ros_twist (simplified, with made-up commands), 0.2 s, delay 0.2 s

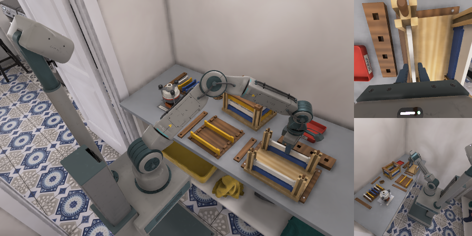R 537 -390 96, 0 1 -100, -100 -1 0, 26. Base. Camera -205 -549 975, 47 55 -69, 67 -73 -13

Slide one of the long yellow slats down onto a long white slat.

twist: {linear: {x: -0.007, y: 0.036, z: 0.223}, angular: {x: 0.00, y: 0.00, z: 0.00}}
gripper: {position: 0.026}
cmd_vel: {linear: {x: 0.000, y: 0.000}, angular: {z: 0.00}}
